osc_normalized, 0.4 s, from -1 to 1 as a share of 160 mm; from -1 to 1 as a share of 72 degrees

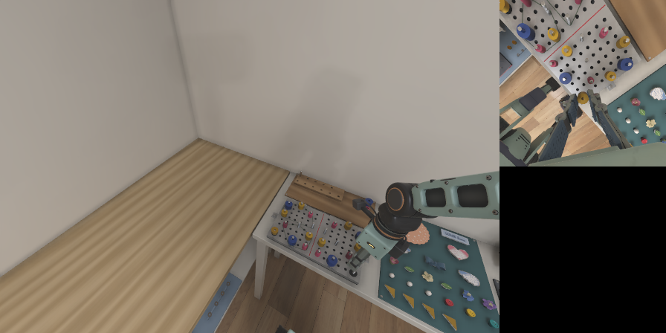R 364 77 72, 1 1 -100, 95 -31 0, 24. Base. Camera -13 185 647, 60 45 -66, 60 -80 0

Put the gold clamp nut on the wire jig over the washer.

[-0.037, -0.055, -0.064, -0.006, -0.001, 0.034, 1.00, 0.000, 0.000, 0.000]
